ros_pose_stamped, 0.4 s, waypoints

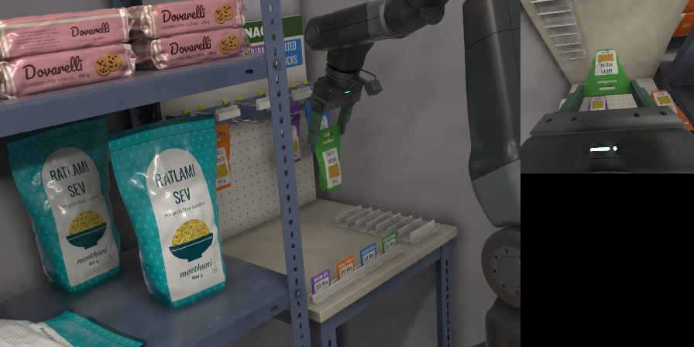R 599 31 260, 35 13 -93, -35 94 0, 83. Base. Camera -539 658 547, 89 -36 -27, -40 -91 -10
pose: {position: {x: 0.5990, y: 0.0310, z: 0.2601}, orientation: {x: -0.174, y: 0.967, z: 0.033, w: 0.186}}
gripper: {position: 0.0832}
base: {forward: 0.0000, left: 0.0000, turn_left: 0.000}

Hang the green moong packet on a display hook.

pose: {position: {x: 0.6601, y: 0.1279, z: 0.2965}, orientation: {x: -0.174, y: 0.966, z: 0.035, w: 0.187}}
gripper: {position: 0.0816}
base: {forward: -0.0001, left: 0.0000, turn_left: 0.000}
